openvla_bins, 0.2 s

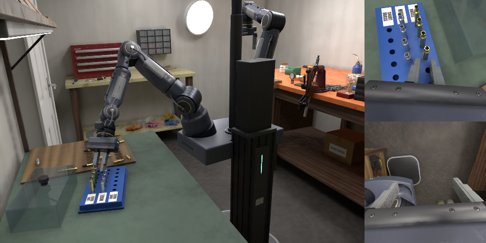R 383 -438 1719, 4 95 31, 87 -18 45, 110. L -312 177 1074, -8 92 -39, -99 -1 17, 19. Base. Camera 547, -4 -95 -31

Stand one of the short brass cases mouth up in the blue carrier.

128 128 128 128 128 128 255 129 113 161 156 91 115 56 128 128 128
